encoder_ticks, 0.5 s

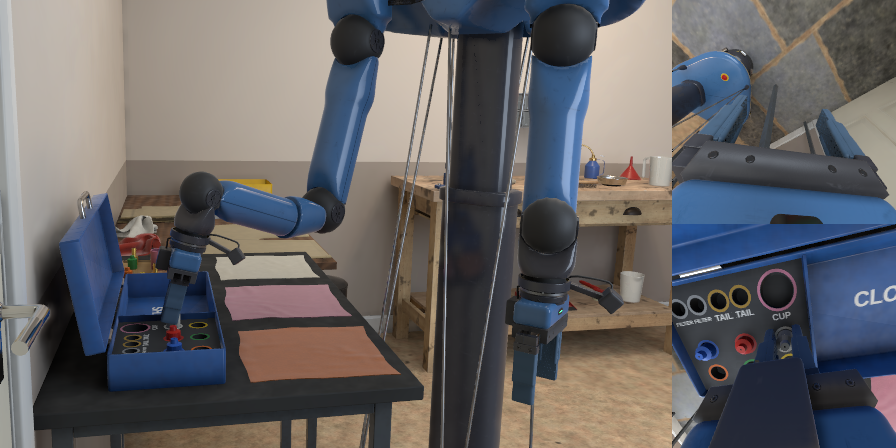R joints 7 10 98 -8 -96 34, 531 -305 70, 18 -17 -97, -68 -74 0, 23. L joints 17 3 108 0 -111 -106, 430 320 72, 0 0 -100, 100 0 0, 94. Torso joints 731. Base. Camera 1352 588 455, -82 -54 -18, -56 83 3
2131,2161,3163,1954,956,2430,23,2237,2081,3281,2048,781,837,94,731,0,0,2048

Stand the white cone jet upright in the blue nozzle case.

2132,2158,3147,1955,975,2432,18,2237,2082,3281,2048,781,837,94,731,0,0,2048
